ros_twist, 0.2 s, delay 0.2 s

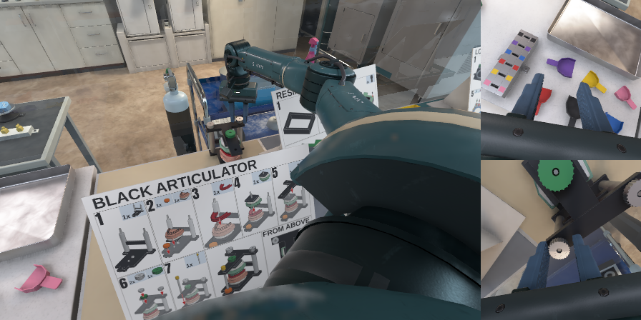R 521 -555 988, 0 -1 -100, 85 53 -1, 31. L 541 388 1139, 68 -19 -71, -26 -97 0, 43. Base. Head -49 43. Camera 84 -62 1419, 48 -55 -69, -75 -66 0

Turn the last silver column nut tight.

right_twist: {linear: {x: 0.000, y: 0.000, z: 0.000}, angular: {x: 0.01, y: 0.01, z: 0.59}}
right_gripper: {position: 0.031}
left_twist: {linear: {x: 0.000, y: 0.000, z: 0.000}, angular: {x: 0.00, y: 0.00, z: 0.00}}
left_gripper: {position: 0.043}
cmd_vel: {linear: {x: 0.000, y: 0.000}, angular: {z: 0.00}}
head: {pan: 0.00, tilt: 0.00}
